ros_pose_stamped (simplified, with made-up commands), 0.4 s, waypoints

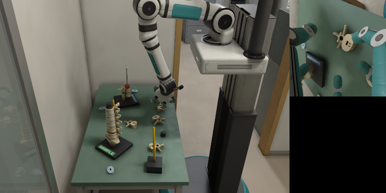R 299 -109 854, 4 -67 -74, 56 63 -54, 94, tips 0 -65 148, 48 -15 147, 29 40 148, -30 41 146, -62 -20 147. Base. Camera 396 1250 1679, 1 -86 -51, -100 -1 0
pose: {position: {x: 0.2995, y: -0.1086, z: 0.8539}, orientation: {x: 0.266, y: 0.895, z: -0.337, w: 0.123}}
gripper: {position: 0.0941}
thumb: {thumb_x: 0.0000, thumb_y: -0.0655, thumb_z: 0.1476}
index: {index_x: 0.0479, index_y: -0.0154, index_z: 0.1465}
middle: {middle_x: 0.0290, middle_y: 0.0395, middle_z: 0.1479}
ring: {ring_x: -0.0297, ring_y: 0.0410, ring_z: 0.1463}
little: {little_x: -0.0623, little_y: -0.0200, little_z: 0.1470}
base: {forward: 0.0000, left: 0.0000, turn_left: 0.000}

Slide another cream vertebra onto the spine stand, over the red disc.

pose: {position: {x: 0.2994, y: -0.1086, z: 0.8541}, orientation: {x: 0.266, y: 0.895, z: -0.337, w: 0.123}}
gripper: {position: 0.0833}
thumb: {thumb_x: 0.0000, thumb_y: -0.0757, thumb_z: 0.1487}
index: {index_x: 0.0465, index_y: -0.0147, index_z: 0.1465}
middle: {middle_x: 0.0130, middle_y: 0.0185, middle_z: 0.1396}
ring: {ring_x: -0.0289, ring_y: 0.0399, ring_z: 0.1462}
little: {little_x: -0.0713, little_y: -0.0231, little_z: 0.1477}
base: {forward: -0.0002, left: -0.0001, turn_left: 0.000}
